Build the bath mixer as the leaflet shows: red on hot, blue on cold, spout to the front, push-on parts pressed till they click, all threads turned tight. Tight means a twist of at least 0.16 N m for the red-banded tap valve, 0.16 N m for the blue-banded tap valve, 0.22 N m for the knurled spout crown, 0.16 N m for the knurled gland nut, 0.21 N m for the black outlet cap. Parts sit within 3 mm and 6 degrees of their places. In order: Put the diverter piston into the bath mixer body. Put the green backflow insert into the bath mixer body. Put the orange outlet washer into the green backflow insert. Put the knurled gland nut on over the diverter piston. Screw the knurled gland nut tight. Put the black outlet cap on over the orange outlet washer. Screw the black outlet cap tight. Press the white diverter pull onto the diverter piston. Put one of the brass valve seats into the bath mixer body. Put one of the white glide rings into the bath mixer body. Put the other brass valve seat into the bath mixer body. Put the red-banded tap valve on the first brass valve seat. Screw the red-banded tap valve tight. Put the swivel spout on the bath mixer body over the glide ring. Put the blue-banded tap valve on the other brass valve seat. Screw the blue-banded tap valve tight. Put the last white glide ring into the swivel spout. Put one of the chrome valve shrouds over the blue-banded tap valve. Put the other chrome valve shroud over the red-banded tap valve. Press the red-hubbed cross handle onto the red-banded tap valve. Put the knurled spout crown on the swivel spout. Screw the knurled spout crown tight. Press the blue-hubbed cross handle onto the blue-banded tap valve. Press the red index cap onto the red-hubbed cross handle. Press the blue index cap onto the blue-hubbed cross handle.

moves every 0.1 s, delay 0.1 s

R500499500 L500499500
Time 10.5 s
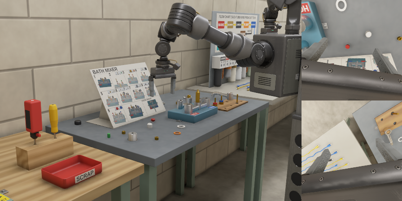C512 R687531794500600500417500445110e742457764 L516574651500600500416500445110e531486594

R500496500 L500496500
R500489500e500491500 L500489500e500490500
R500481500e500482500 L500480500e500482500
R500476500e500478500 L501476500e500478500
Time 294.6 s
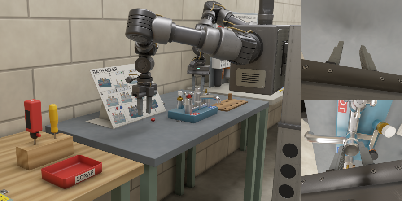C512 R564576690500600500404500528034e587476739 L495589617499600501572500569039e493493562

hold
R501501499
R500501498
hold
R499502498
hold
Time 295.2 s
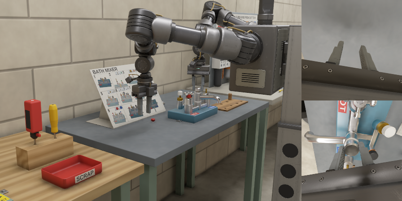C512 R564576690500600501404500528034e586476738 L496589618499600501572500569039e493493562

R498501498
R498501499
hold
R497502500
hold
R498501501
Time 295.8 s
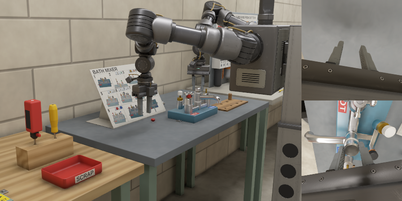C512 R564576690500600501404500528034e586476738 L496588618499600501572500569039e493493562

R498501502
R498502502
R499502502
R500502503
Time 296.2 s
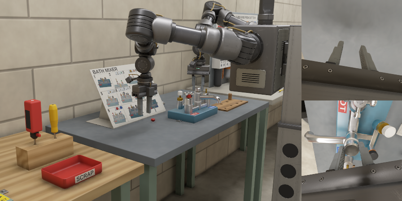C512 R564576690500600500404500528034e587476739 L496588617499600501572500569039e493493562

hold
R501501502
R502502502
hold
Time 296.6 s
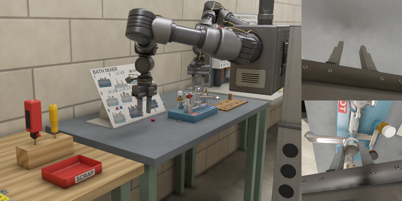C512 R564576690500600500404500528034e587476739 L495589617500600501572500569039e493493562

R503502501
R503501500
hold
R503502499
R503502498
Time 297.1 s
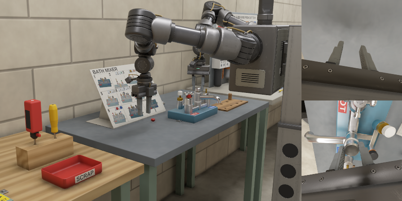C512 R564576690500600500404500528034e587476739 L495589618500600501572500569039e493493562

R503502497
R502501497
R502501496
R501501495
R500501495
R499501496
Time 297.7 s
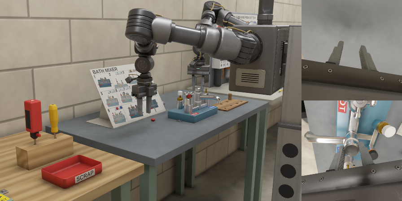C512 R564576690500600501404500528034e586476738 L495589618500600501572500569039e493493562

R499501497
R499501499499499500500
R499501500
R499502501
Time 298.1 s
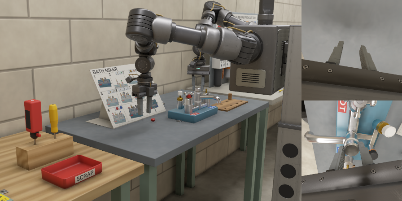C512 R564576690500600501404500528034e586476738 L496589618499600501572500569039e493493562

R500502501
R500501502
R500502502500501500500
R499502502
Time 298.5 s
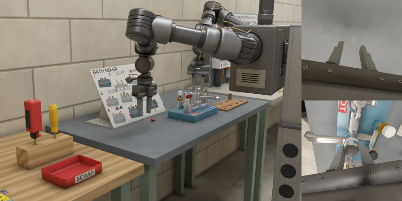C512 R564576690500600500404500528034e587476739 L495589617499600501572500569039e493493562

hold
R499501504500500500500
R498502505
hold
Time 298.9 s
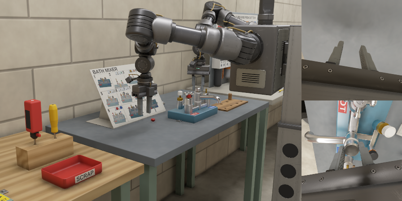C512 R564576690500600500404500528034e587476739 L496589617499600501572500569039e493493562

R499502507
R499499502500500500500
hold
hold
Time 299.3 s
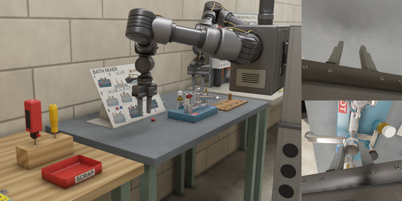C512 R564576690500600500404500528034e587477740 L495589617500600501572500569039e493493562

hold
hold
R500500502500509500500
R500500502500529500500
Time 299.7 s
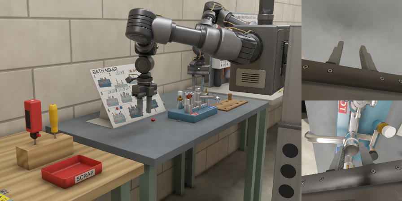C512 R564576690500600499405500533034e587477740 L495589617499600501572500569039e493493562

R500501502500544500500
R500501502500549500500
R500501502500550499500
R500500501500551499500
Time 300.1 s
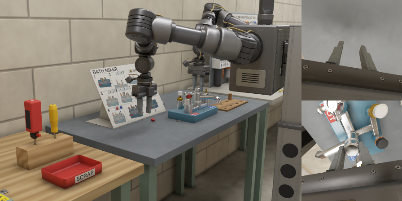C512 R564576690499600500440500580034e587478740 L495589617499600501572500569039e493493562

R500501501500551500500
R500501501500550500500
R500500501500550500500
R500500501500551500500
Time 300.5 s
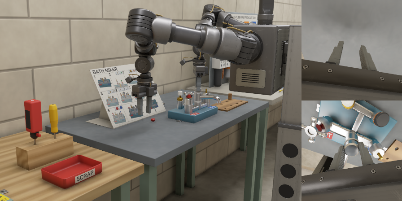C512 R564576690500600500510500599034e586480741 L495589617499600501572500569039e493493562

R500501501500551500500
R500501501499550500500
R500500501499550500500
R500500501500550500500
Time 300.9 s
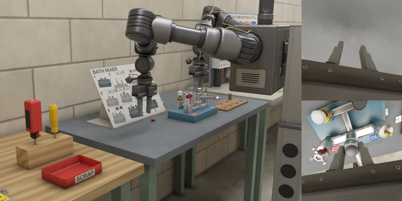C512 R564576690500600500581500559034e586482742 L495589617499600501572500569039e493493562

R499501501500550500500
R499500501500550500500
R499500501500551500500
R499501501500550500500
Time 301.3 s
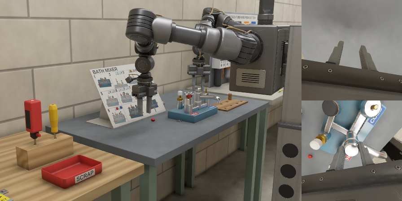C512 R564576690500600500599500488034e586484743 L496589617499600501572500569039e493493562

R499501501500550500500
R499501501500550500500
R499500501500550500500
R499500501500550500500
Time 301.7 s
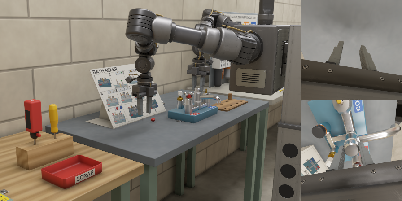C512 R564576690500600500564500424034e586486743 L496589617499600501572500569039e493493562

R499500501500550500500
R499500501500543500500
R499500501500523500500
hold
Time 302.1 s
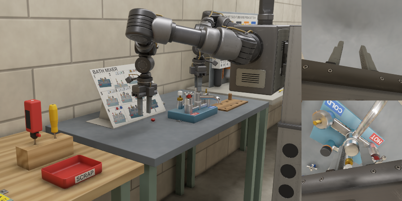C512 R564576690500600500515500401034e586488744 L496589617499600501572500569039e493493562

R499500501500501500500
hold
R500499500500500500511
hold
hold
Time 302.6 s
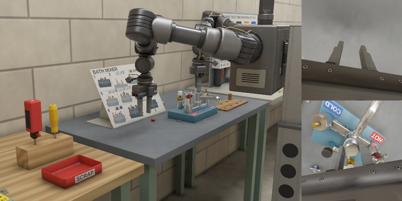C512 R564576690500600500512500401034e585488744 L496589617499600501572500569039e493493562

R500499500
R500499500500492500500e501493498
R500500501500472500500e502486496
R500500501500455500500
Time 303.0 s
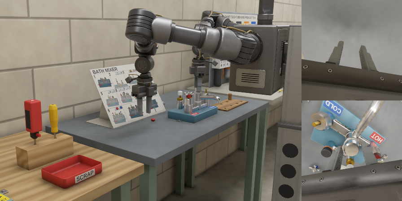C512 R564576690500600500522500403045e586485743 L495589618500600501572500569039e493493562

R500499500500449500500
R500499500500448500500e500497499
R500499500500447500500
R500499500500448500500
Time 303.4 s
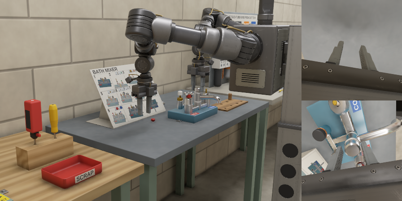C512 R564577690500600500578500437045e586484742 L495589618500600501572500569039e493493562

R500499500500448500500e501496499
R500499500500448500500
R501498500500447500500
R500498500500447500500
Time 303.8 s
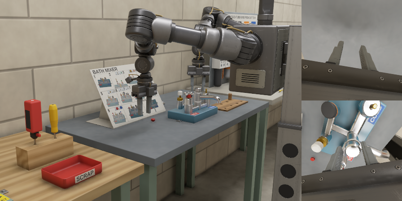C512 R564577690500600500598500520045e586483742 L495589618500600501572500569039e493493562

R500499500500448501500e501497501
R500499500499448500500
R500499500500447500500
R500499500500447500500e500496498
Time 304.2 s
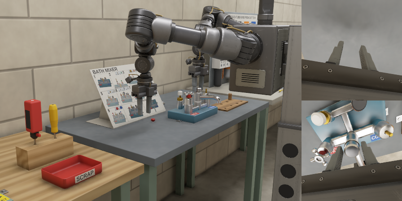C512 R564576690500600500563500577045e586482742 L495589618500600501572500569039e493493562

R500499500500448500500
R500498500500448500500
R501499500500447500500
R501499500500447500500e501496499
